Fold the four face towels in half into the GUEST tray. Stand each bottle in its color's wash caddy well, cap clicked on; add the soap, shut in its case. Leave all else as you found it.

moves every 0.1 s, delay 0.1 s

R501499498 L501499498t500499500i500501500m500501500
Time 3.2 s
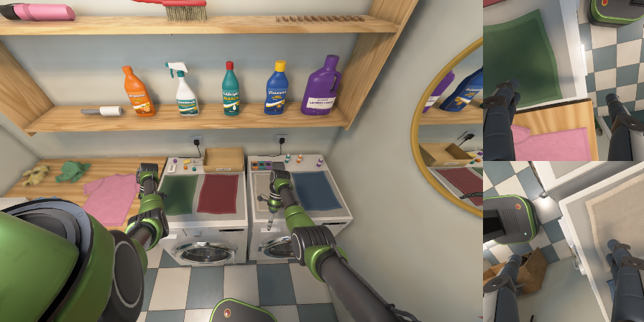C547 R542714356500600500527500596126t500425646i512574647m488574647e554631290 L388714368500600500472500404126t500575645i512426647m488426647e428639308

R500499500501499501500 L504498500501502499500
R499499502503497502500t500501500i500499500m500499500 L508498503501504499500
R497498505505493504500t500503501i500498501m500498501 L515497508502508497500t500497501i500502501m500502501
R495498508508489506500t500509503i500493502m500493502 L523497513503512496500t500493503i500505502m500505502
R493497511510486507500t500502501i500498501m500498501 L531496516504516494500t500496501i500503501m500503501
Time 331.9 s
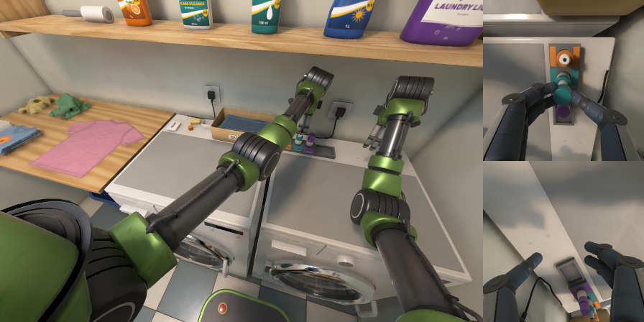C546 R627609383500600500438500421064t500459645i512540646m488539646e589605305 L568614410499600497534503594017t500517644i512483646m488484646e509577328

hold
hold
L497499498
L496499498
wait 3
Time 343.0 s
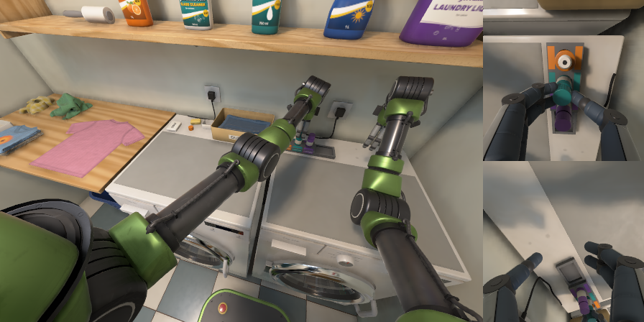C546 R627609383500600500438500421064t500459645i512540646m488539646e590605305 L568621410498600496534504594016t500517644i512483645m488484646e509577329

L497504497
L497503498
L498502498
L498501498
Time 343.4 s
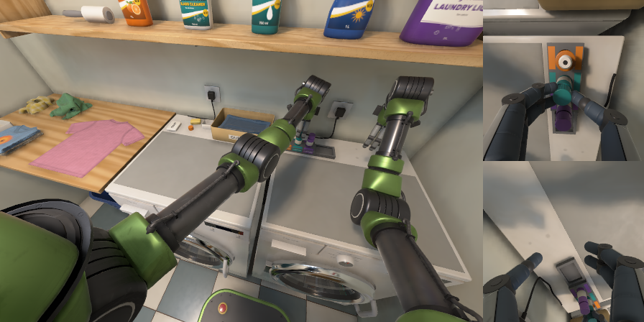C546 R627609383500600500438500421064t500459645i512540646m488539646e590604305 L568621410498600496534505594016t500517644i512483645m488484646e509578329

L498500498
L498498498
L498497498
L498496498
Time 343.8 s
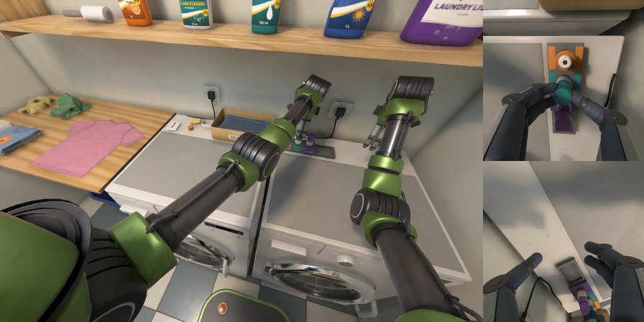C546 R627609383500600500438500421064t500459645i512540646m488539646e589604305 L568621410498600495534505594016t500517644i512483646m488484646e509577329

hold
L497496498
hold
hold
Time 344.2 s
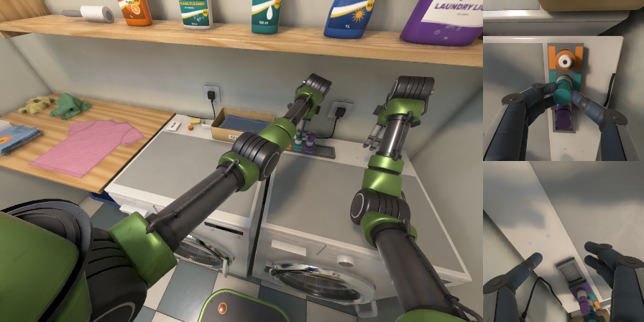C546 R627609383500600500438500421064t500459645i512540646m488539646e589605305 L568620410498600495534505594017t500517644i512483646m488484646e509577328

hold
L498500497
hold
L498502497
L498503498
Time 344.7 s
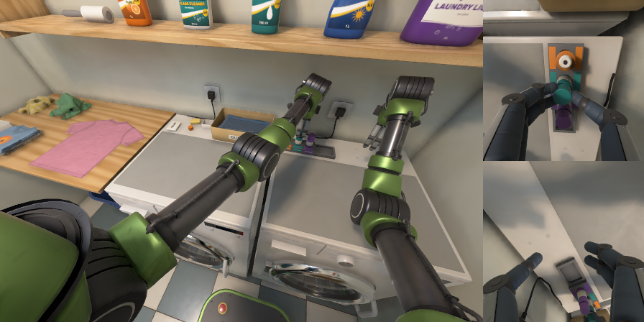C546 R627609383500600500438500421064t500459645i512540646m488539646e589605305 L567620409498600495534505594017t500517644i512483646m488484646e509577328

L498504498i500518492
L498503498
L498504498
L497505498
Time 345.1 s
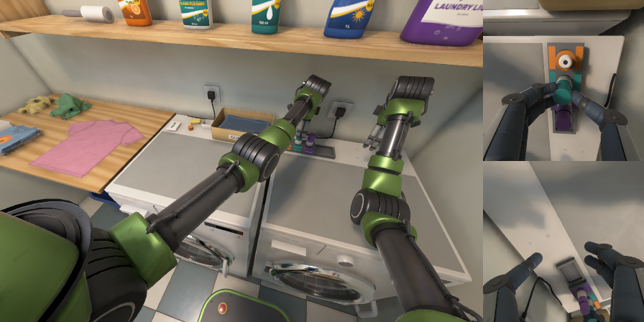C546 R627609383500600500438500421064t500459645i512540646m488539646e589605305 L568621410498600495534505594016t500517644i512483646m488484646e509578328

L497507498
L497508498
L498509498
L498510498
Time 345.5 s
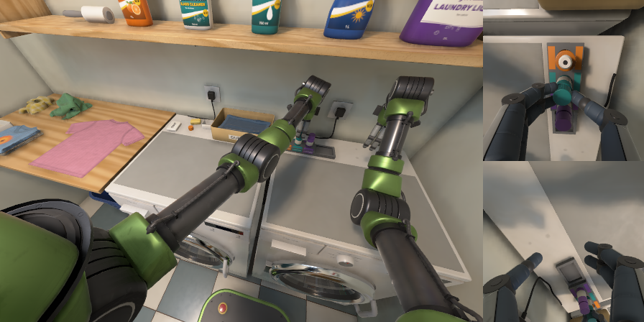C546 R627609383500600500438500421064t500459645i512540646m488539646e590605305 L568621410498600496534505594016t500517644i512484645m488485646e509578329

L498512498
L497513498
L497513498
L497513498t500482492i500514496
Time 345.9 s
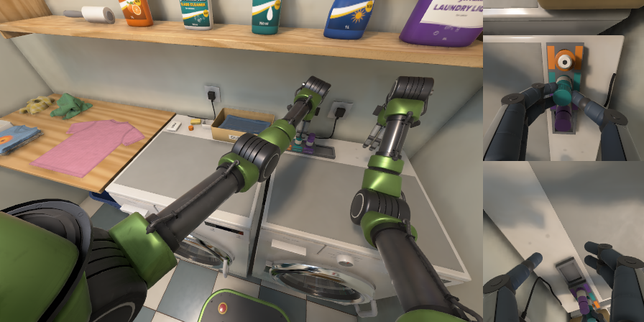C546 R627609383500600500438500421064t500459645i512540646m488539646e590605305 L568621410498600496534504594016t500517644i512484645m488485645e509578329

hold
hold
hold
hold
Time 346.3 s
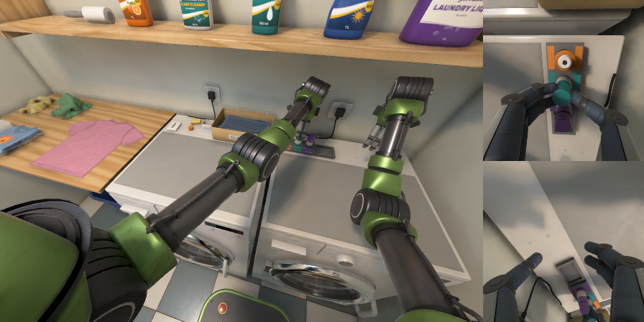C546 R627609383500600500438500421064t500459645i512540646m488539646e590605306 L568622411498600496534504594016t500517643i512483645m488484645e509578329

L497510497
L497509497
L497507498
L497505498
L497503498
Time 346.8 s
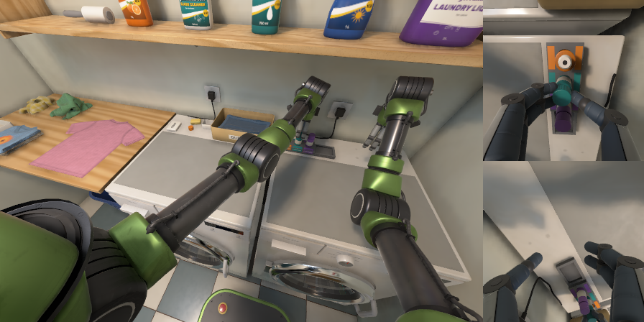C546 R627609383500600500438500421064t500459645i512540646m488539646e590604305 L568621410498600496534504594016t500517643i512483645m488484645e509578329

L498502498
L498500498
L498499498
hold
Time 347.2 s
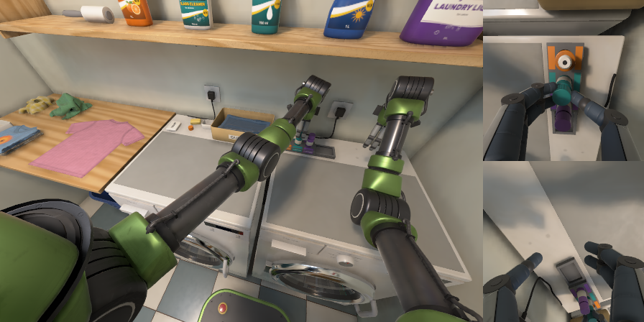C546 R627609383500600500438500421064t500459645i512540646m488539646e589604305 L568621410498600495534505594016t500517643i512483646m488484646e509577329

L498499498
hold
hold
L498498498t500483493i500516494m500516494
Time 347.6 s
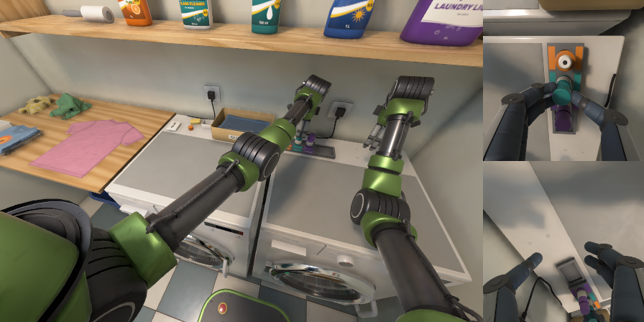C546 R627609383500600500438500421064t500459645i512540646m488539646e589604305 L568621410497600495534505594016t500517643i512482646m488484646e509577329

hold
hold
hold
L497498498
L497497498
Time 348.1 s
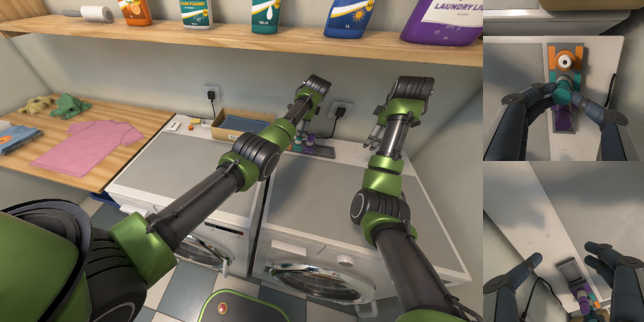C546 R627609383500600500438500421064t500459645i512540646m488539646e589605305 L568621410498600495534505594016t500517643i512482646m488484646e509577328

hold
hold
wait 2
L498498497
hold
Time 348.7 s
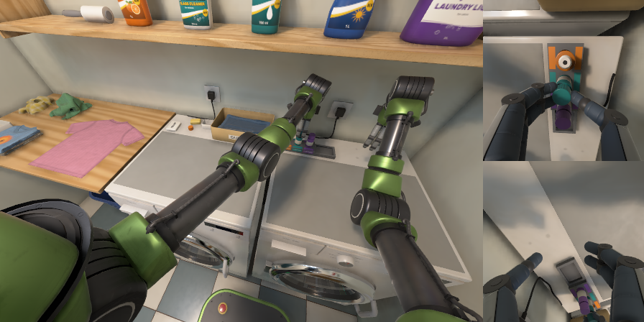C546 R627609383500600500438500421064t500459645i512540646m488539646e589605305 L567620410498600495534505594016t500517643i512482646m488484646e509577328

hold
hold
L498497498
L498495498
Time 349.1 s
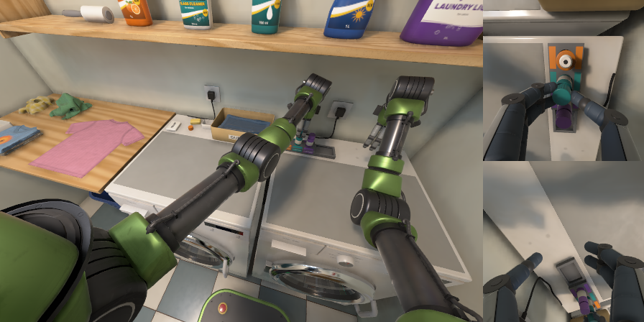C546 R627609383500600500438500421064t500459645i512540646m488539646e589605305 L568620409498600495534505594016t500517643i512482646m488484646e509577328

L498491498
L497489498
L497487498
L497487498
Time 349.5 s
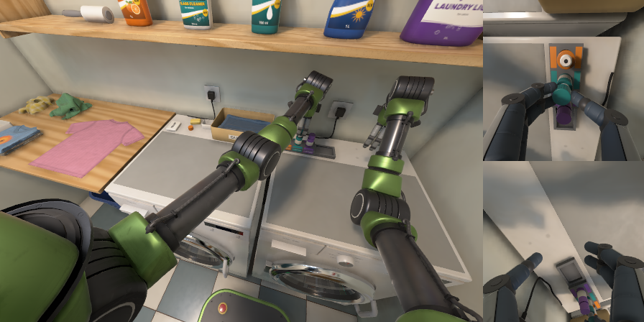C546 R627609383500600500438500421064t500459645i512540646m488539646e589605305 L567617409498600495534505594016t500517643i512482646m488484646e509576328

L498488499
L498490498
L498493498
hold
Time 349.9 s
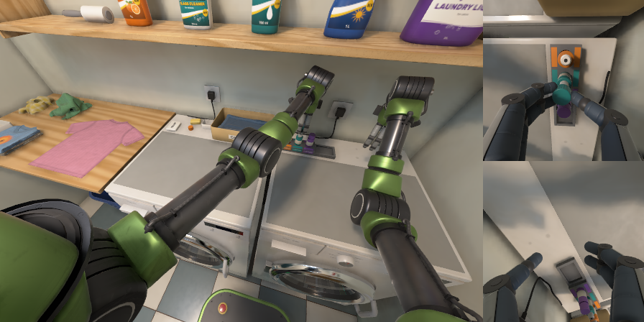C546 R627609383500600500438500421064t500459645i512540646m488539646e589605305 L567614410498600495534505594016t500517643i512482646m488484646e509574329

hold
hold
L498501498
L498502498
L498505498
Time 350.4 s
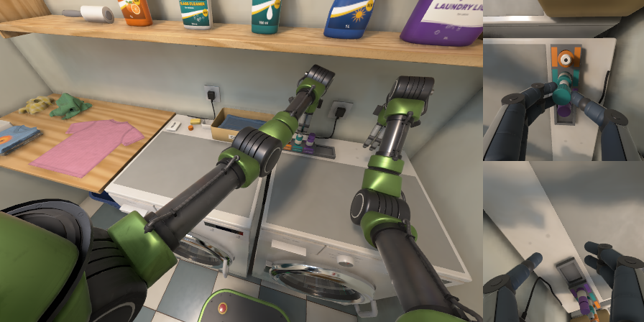C546 R627609383500600500438500421064t500459645i512540646m488539646e589605305 L568613410498600495534505594016t500517643i512482646m488484646e509573329

L497506498
L497508498
L497510498
L498512498
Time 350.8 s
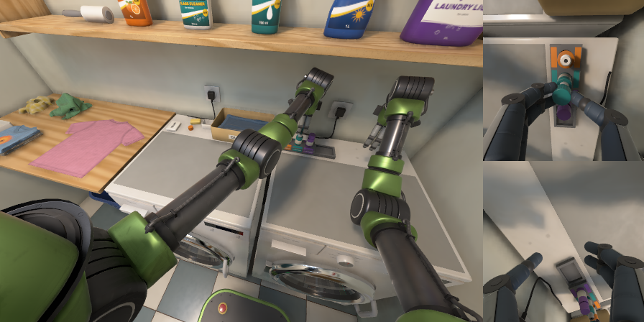C546 R627609383500600500438500421064t500459645i512540646m488539646e589605305 L567616410498600495534505594016t500517643i512482646m488484646e509575329

L498512498
L498509498
L498507498t500487496i500513496m500512496
L498504498t500496499i500504499m500504499
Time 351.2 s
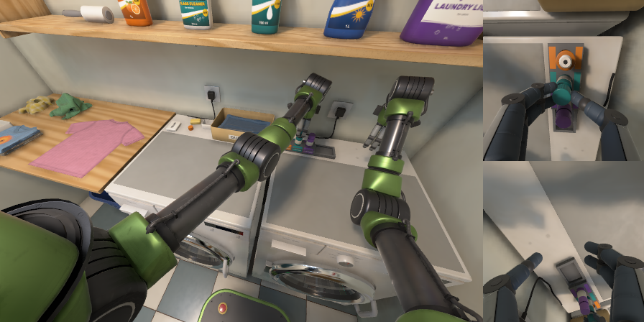C546 R627609383500600500438500421064t500459645i512540646m488539646e589605305 L567620410498600495534505594017t500517644i512483646m488484646e509577328

Lt500501500i500499500m500499500
Lt500502499i500497500m500498500
Lt500502500i500496500m500497500
Lt500502500
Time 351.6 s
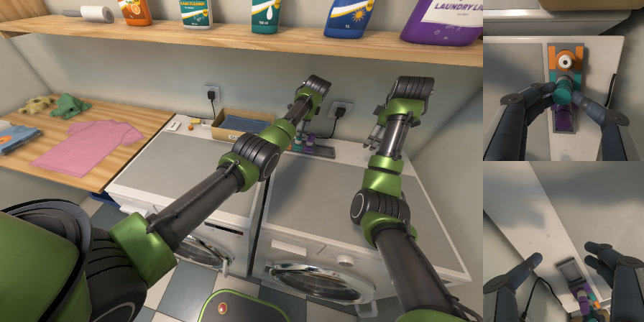C546 R627609383500600500438500421064t500459645i512540646m488539646e589605305 L568621410498600495534505594022t500520644i512480646m488482646e509577328

Lm500498500
hold
Li500499500m500497500
Lt500502501i500499500m500497500
Lm500497500
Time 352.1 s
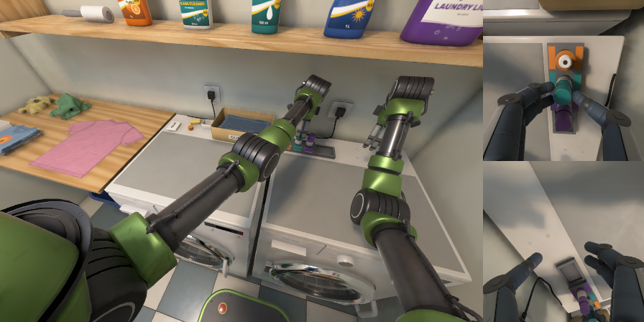C546 R627609383500600500438500421064t500459645i512540646m488539646e589605305 L568621410498600495534505594026t500521644i512478646m488479646e509577328

Lt500503501i500499500
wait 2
L497496498
L497492498501500499500
L497489497502500499500
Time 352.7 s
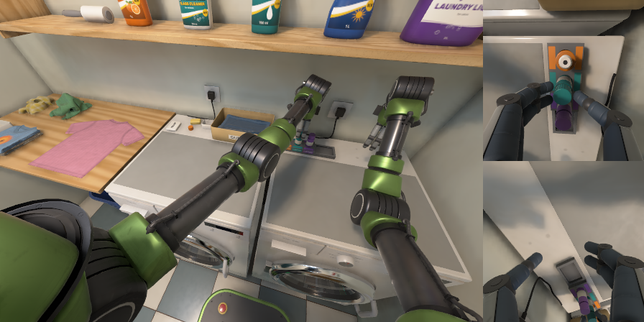C546 R627609383500600500438500421064t500459645i512540646m488539646e589605305 L567620410498600495534505594030t500524645i512477646m488477646e509577328

L497488497502500499500
L497488498502500499500
L497490498502500499500
L497493498502500499500t500497499i500503499m500503499
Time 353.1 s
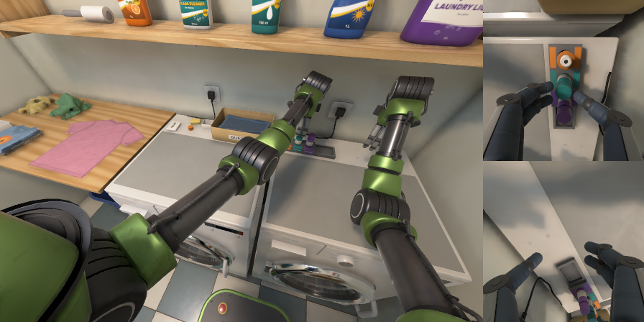C546 R627609383500600500438500421064t500459645i512540646m488539646e589605305 L567616409499600498534502594030t500524645i512477646m488477646e509581328

L498495498502500499500t500501500i500500501m500500501
Lt500496499i500503499m500503499
Lt500492498i500506498m500506498
Lt500500501i500500499m500499500
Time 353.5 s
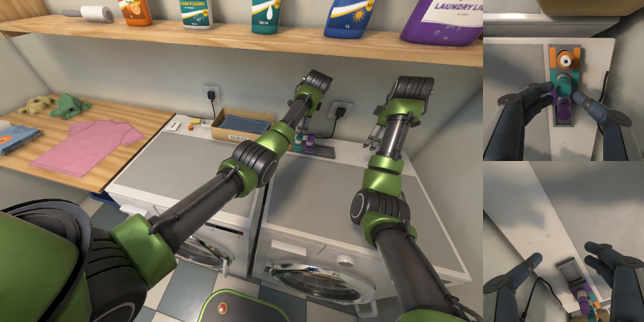C546 R627609383500600500438500421064t500459645i512540646m488539646e589605305 L567615409500600500534500594027t500522644i512478646m488479646e509583328

Lt500500502i500500501m500500501
Lt500500501i500501501m500501501
Lt500498500i500501501m500502500
Lt500495500i500504500m500505500
Li500504500m500504500
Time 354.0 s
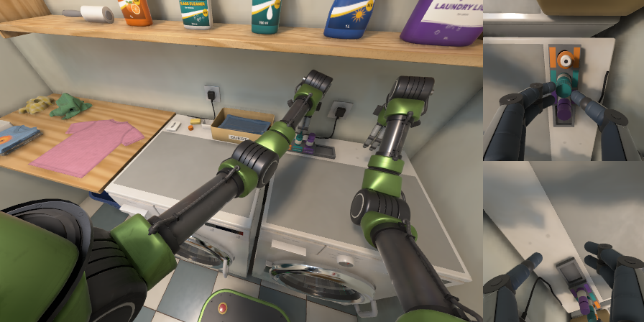C546 R627609383500600500438500421064t500459645i512540646m488539646e589605305 L567615409500600500534500594021t500519645i512481646m488481646e509583328

Lt500496500i500504500m500504500
Lt500495500i500504500m500504500
Lt500495500i500504500m500504500
Lt500496500i500504500m500504500
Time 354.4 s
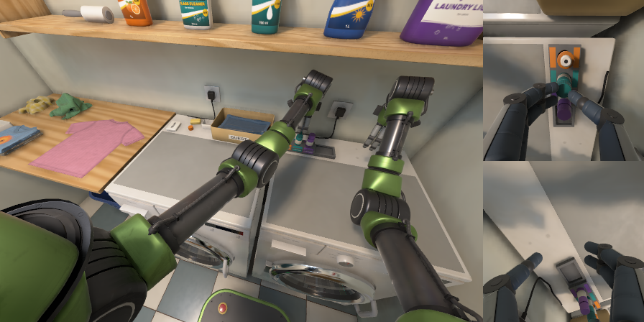C546 R627609383500600500438500421064t500459645i512540646m488539646e589605305 L567615409500600500534500594013t500515645i512485646m488485646e509583328

Lt500495500i500504500m500505500
Lt500495500i500504500
Lt500495500i500504500m500505500
Lt500496500i500504500m500505500
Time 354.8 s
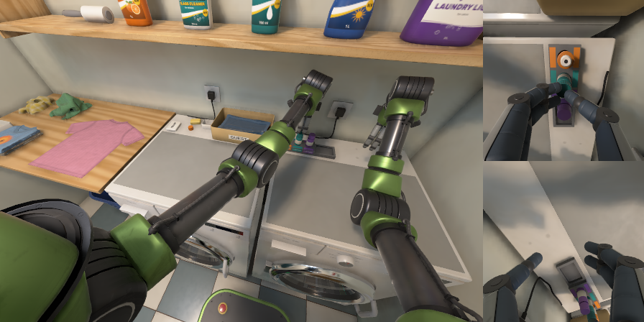C546 R627609383500600500438500421064t500459645i512540646m488539646e589605305 L567615409500600500534500594002t500509645i512489646m488490646e509583328

Li500505500m500505500
Li500505500
Lt500490495i500507497m500507497
Lt500479488i500515492m500516492
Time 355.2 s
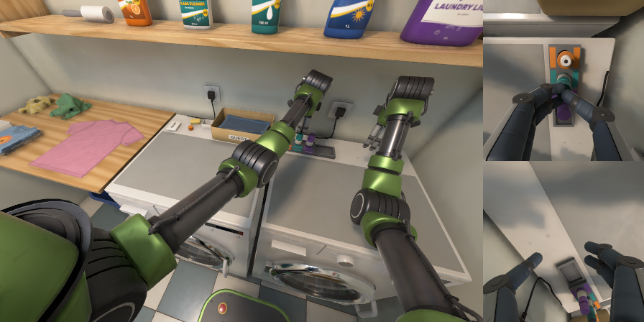C546 R627609383500600500438500421064t500459645i512540646m488539646e589605305 L567615409500600500534500594000t500506646i512494647m488495647e509583328

Lt500478486i500516491m500517490
Lt500484491i500512494m500513493
Lt500492496i500507497m500508496
Lt500499500i500501500m500502500
L498500499t500502501i500498501m500499501
L498502499
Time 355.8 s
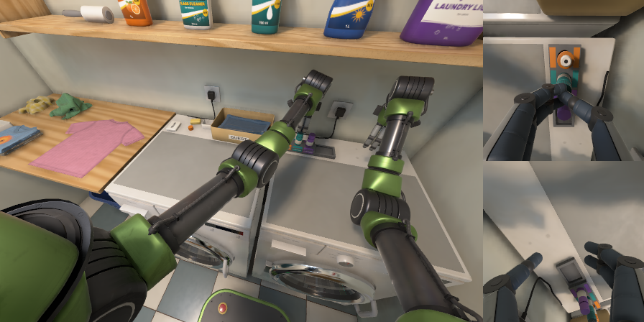C546 R627609383500600500438500421064t500459645i512540646m488539646e589605305 L567615409500600500534500594000t500502644i512496646m488496646e509583328

L498503499t500501500
L498503499
L498503499
L498503498
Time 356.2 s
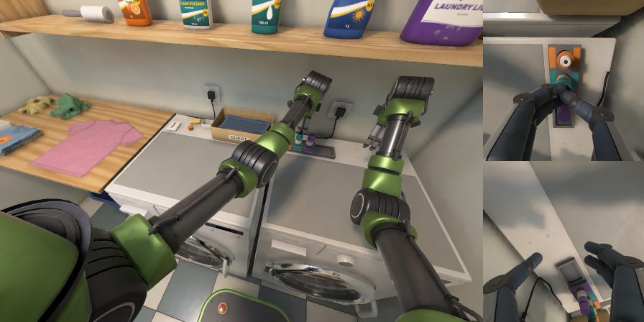C546 R627609383500600500438500421064t500459645i512540646m488539646e589605305 L567616409500600500534500594000t500503644i512495646m488496646e508583328

hold
L498503499
hold
Lt500494497i500504498m500504498
Lt500483490i500513493m500513493
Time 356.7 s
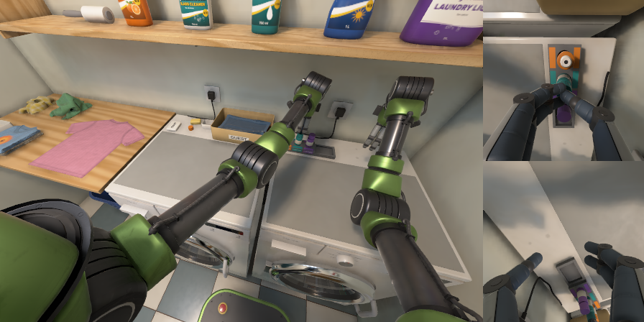C546 R627609383500600500438500421064t500459645i512540646m488539646e590605305 L567616410500600500534500594000t500504644i512495646m488496646e508583328

Lt500473481i500522488m500522487
L499504499t500473480i500522487m500522487
L499504498t500475482i500521488
L499505498t500478484m500519489
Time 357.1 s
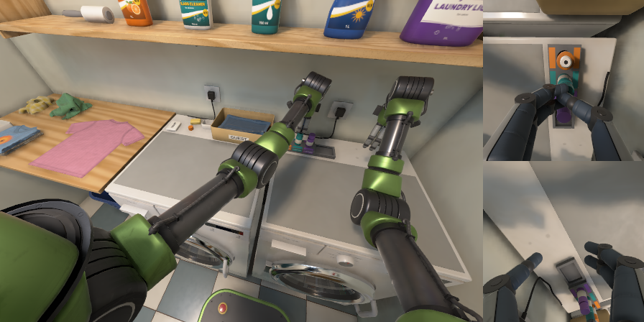C546 R627609383500600500438500421064t500459645i512540646m488539646e589605305 L567617410500600500534500594000t500497640i512500643m488501643e508583328

L498505498t500479485i500517490
L498506499
L498507499
hold
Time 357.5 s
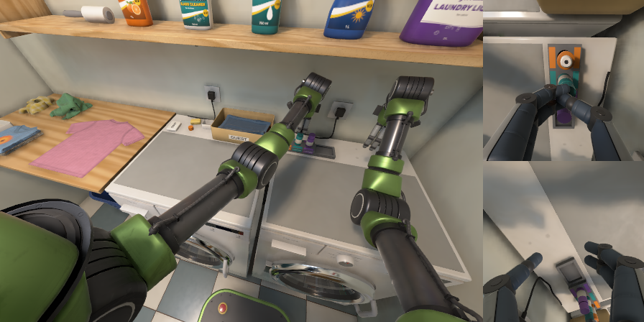C546 R627609383500600500438500421064t500459645i512540646m488539646e590605305 L567617410500600500534500594000t500497640i512501642m488502643e508584328

hold
L498508499
L498509499
L498511499
L498512499
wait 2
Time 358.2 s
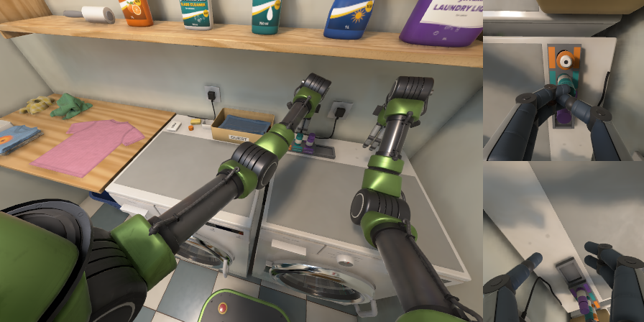C546 R627609383500600500438500421064t500459645i512540646m488539646e590605306 L567617410500600501534499594000t500496640i512501642m488502642e509584328

L498510499
L498508499
L498506499i500516491m500516491
L498503499
